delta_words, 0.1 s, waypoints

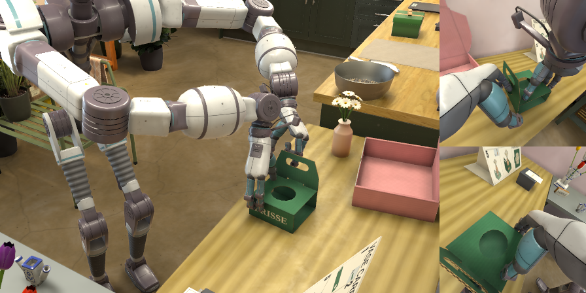R 122 844 1109, 19 97 14, -43 21 -88, 105, tips 21 -4 153, 29 122 154, 6 121 154. L 177 808 1216, -40 84 -37, -69 0 73, 47, tips 21 -12 153, 21 -104 155, 9 -54 93. Base. Camera 918, -1 53 85, 100 2 0

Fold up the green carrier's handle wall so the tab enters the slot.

R down 2 tipaway 0 close 2t500501500i500500500m500500500 L left 1 near 1 tipaway 0 open 1t501500500i501499499m500500499 B500500500
